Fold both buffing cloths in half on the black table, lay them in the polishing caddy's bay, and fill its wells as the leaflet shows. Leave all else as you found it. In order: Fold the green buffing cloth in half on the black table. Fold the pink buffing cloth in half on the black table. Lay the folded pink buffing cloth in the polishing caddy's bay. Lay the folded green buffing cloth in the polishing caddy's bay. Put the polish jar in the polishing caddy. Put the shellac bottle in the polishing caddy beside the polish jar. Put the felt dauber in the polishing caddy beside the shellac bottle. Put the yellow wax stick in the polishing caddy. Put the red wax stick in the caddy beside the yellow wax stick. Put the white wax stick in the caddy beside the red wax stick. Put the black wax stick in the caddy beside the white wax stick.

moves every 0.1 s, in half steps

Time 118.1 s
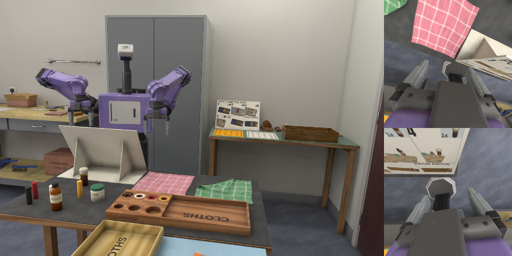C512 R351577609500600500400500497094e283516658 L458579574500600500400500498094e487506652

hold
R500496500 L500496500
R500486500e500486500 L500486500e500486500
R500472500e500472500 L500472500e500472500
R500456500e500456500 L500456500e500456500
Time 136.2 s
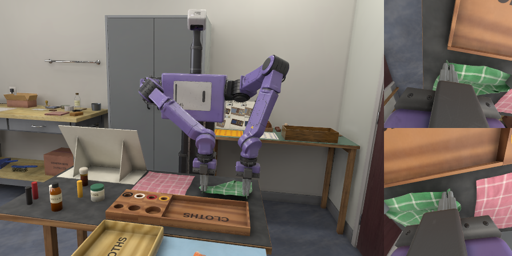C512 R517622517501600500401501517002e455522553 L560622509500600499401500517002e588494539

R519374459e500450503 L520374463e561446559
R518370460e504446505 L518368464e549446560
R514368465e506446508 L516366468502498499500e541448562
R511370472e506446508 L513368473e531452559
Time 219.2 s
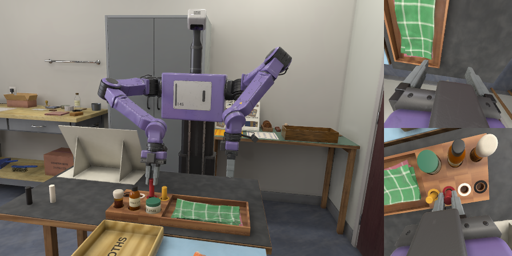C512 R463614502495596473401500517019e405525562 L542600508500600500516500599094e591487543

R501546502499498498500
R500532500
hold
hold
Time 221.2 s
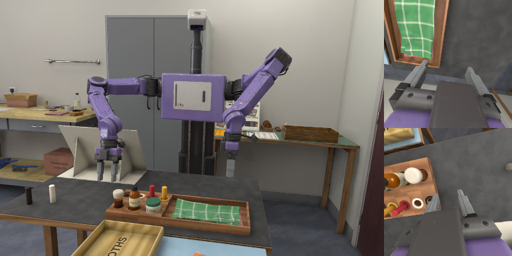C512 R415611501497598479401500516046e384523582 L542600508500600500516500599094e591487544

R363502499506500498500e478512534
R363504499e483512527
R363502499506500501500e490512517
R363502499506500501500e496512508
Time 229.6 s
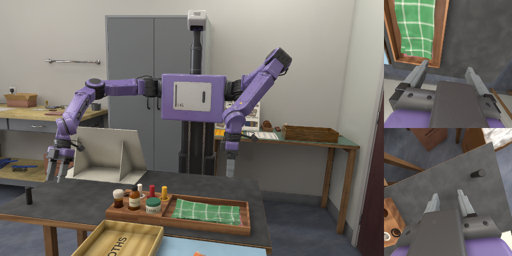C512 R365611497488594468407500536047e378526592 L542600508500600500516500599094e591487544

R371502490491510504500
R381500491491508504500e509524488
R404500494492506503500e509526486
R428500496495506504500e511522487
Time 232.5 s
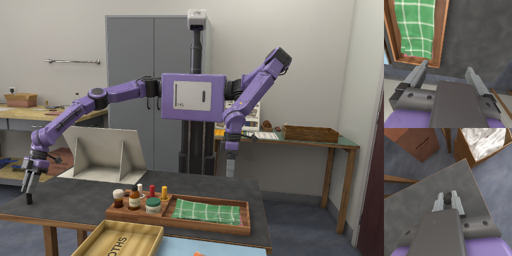C512 R342622495483591463409500542019e384538585 L542600508500600500516500599094e591487544

R510450500
R538432504500496500500
R574434510500494500500e464450549
R608448515500490500500e466458552
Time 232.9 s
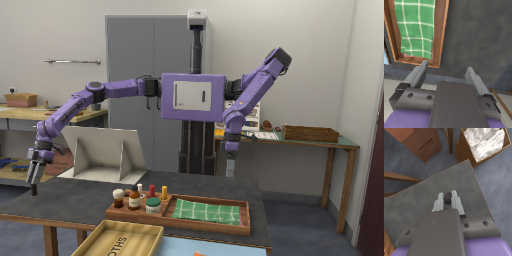C512 R349611496483591462408500540019e380530590 L542600508500600501516499599094e591487544

R628464515500490500500
R635478515502488499500
R638484515502488499500
R638486515502490499500
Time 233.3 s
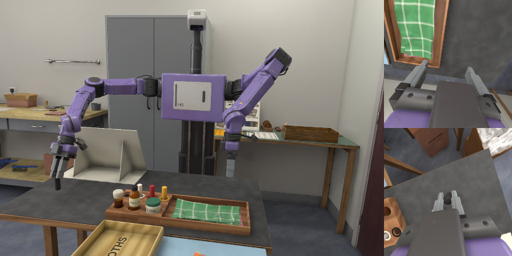C512 R373607498486591461406499533019e376525597 L542600508500600501516499599094e591487544

R641488516502490499500e498488501
R641492516500490497500e502496493
R641496516499488498500e507498485
R639502517500488500500e511498474
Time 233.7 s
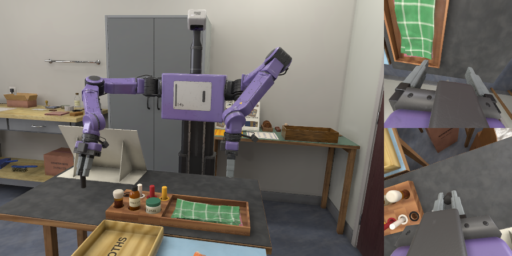C512 R394605501488591461404500528019e376523596 L542600508500600501516500599094e591487544

R639506517500488500500e515500467
R638508515502488499500
R638510515500488500500
R632510514500490500500
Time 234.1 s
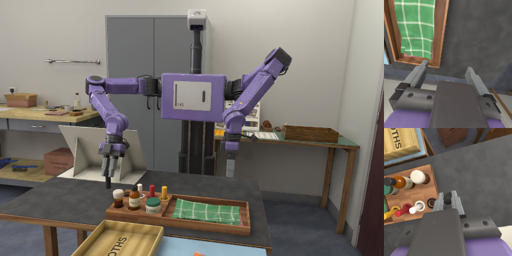C512 R421607504491591460402499521019e380523589 L542600508500600501516500599094e591487544

R622512514500490500500e534504445
R593518511e531510457
R560526508
R528524504
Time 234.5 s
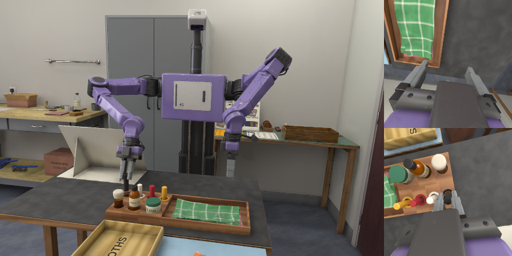C512 R436611505492591460402499517019e386524580 L542600508500600500516500599094e591487544

R511514502500498500500
hold
R500500500
hold
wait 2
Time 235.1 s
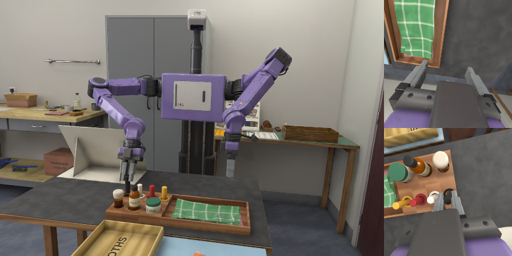C512 R437612505493591460401499516019e386524579 L542600508500600500516500599094e591487544

R498518501500500497500
R500536503
R500548503
R500544503
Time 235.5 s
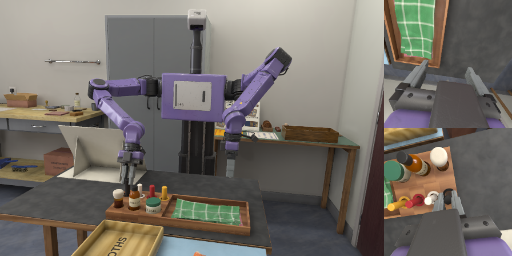C512 R437615506494591460401500517019e387527579 L542600508500600500516500599094e591487544

R500530500
hold
R500504500
hold
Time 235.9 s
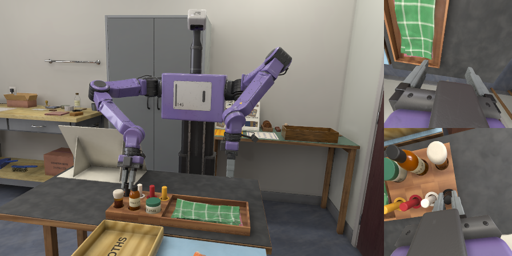C512 R437620505494591460401500516019e388528578 L542600508500600500516500599094e591487544

hold
R500500503500500500510
R501496502
R500476500
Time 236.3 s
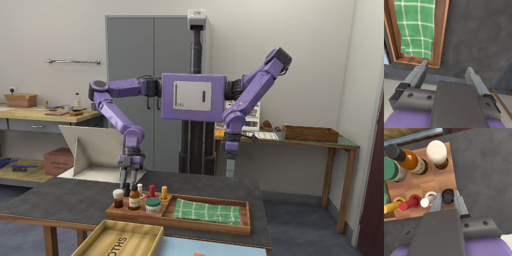C512 R437620506494591459401500516029e388528578 L542600508500600501516500599094e591487544

R500448500e488482514
R499418506
R502402516
R506400535
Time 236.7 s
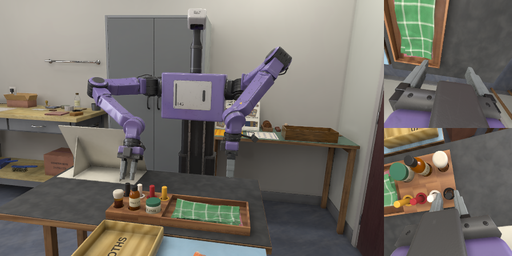C512 R437608507494591459401501516029e385523581 L542600508500600501516499599094e591487543

R509410553
R509430556
R507450547501500502540e483484530
R503472528503500500540
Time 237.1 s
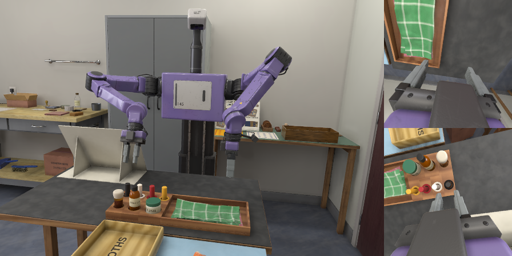C512 R439595515494591459401501516044e381517588 L542600508500600501516500599094e591487543

R502488513503500500540
R501498502500500500525
R500500500500500500500
hold
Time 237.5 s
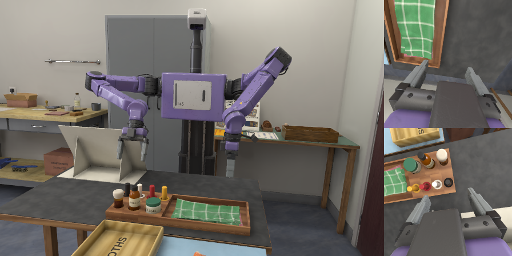C512 R439593517494591460401500516094e380517589 L542600508500600501516499599094e591487543

hold
R500500500
hold
hold
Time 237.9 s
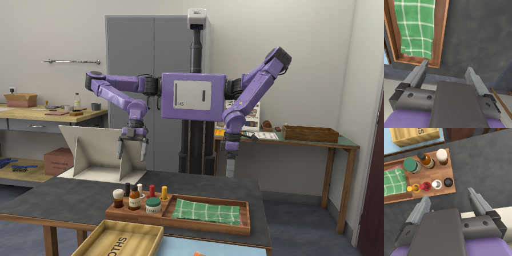C512 R439593517494591460401500516094e380517589 L542600508500600500516500599094e591487543

hold
hold
hold
hold
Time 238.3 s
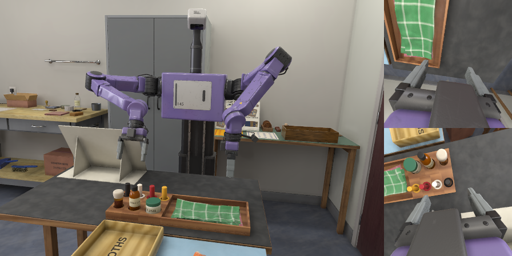C512 R439593517494591460401500516094e380517589 L542600508500600500516500599094e591487543

done
